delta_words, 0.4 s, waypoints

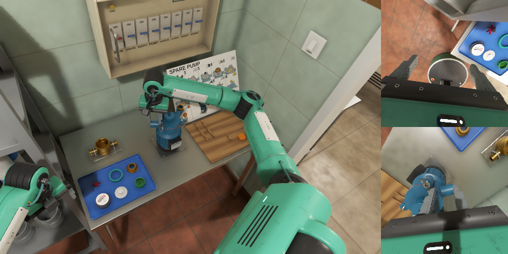R -78 788 672, 0 100 0, -100 0 6, 36. L -353 791 285, 0 100 0, 63 0 78, 110. Base. Camera 996, 7 77 63, 100 -9 0

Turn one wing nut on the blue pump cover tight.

R right 26 near 15 tipaway 0 open 1 L right 1 up 1 tipaway 0 B500500500
